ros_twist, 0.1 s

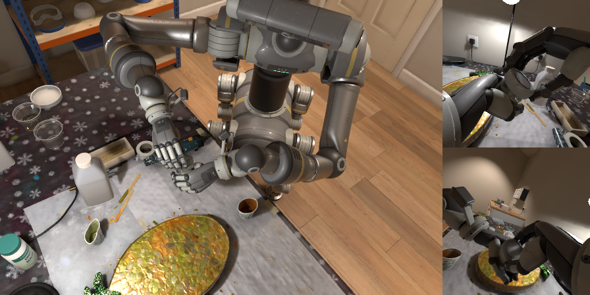R 678 -233 203, 33 47 -82, 85 22 47, 38, tips 12 14 104, 18 66 106, 3 64 105, -11 58 102, -23 60 92. L 681 -247 145, -32 -77 -56, -89 44 -10, 4, tips 13 -32 102, 17 -51 104, 4 -47 104, -10 -47 102, -23 -49 92. Camera 1160 -111 911, -61 -4 -79, -15 99 7

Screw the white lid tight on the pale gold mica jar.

right_twist: {linear: {x: 0.000, y: 0.000, z: 0.000}, angular: {x: 0.00, y: 0.00, z: 0.00}}
right_gripper: {position: 0.023}
right_thumb: {thumb_x: 0.000, thumb_y: 0.000, thumb_z: 0.000}
right_index: {index_x: 0.000, index_y: 0.000, index_z: 0.000}
right_middle: {middle_x: 0.000, middle_y: 0.000, middle_z: 0.000}
right_ring: {ring_x: 0.000, ring_y: 0.000, ring_z: 0.000}
right_little: {little_x: 0.000, little_y: 0.000, little_z: 0.000}
left_twist: {linear: {x: 0.000, y: 0.000, z: 0.000}, angular: {x: 0.00, y: 0.00, z: 0.00}}
left_gripper: {position: 0.000}
left_thumb: {thumb_x: 0.001, thumb_y: -0.030, thumb_z: -0.022}
left_index: {index_x: 0.002, index_y: 0.018, index_z: -0.013}
left_middle: {middle_x: 0.000, middle_y: 0.021, middle_z: -0.009}
left_ring: {ring_x: 0.000, ring_y: 0.000, ring_z: 0.000}
left_little: {little_x: 0.000, little_y: 0.000, little_z: 0.000}
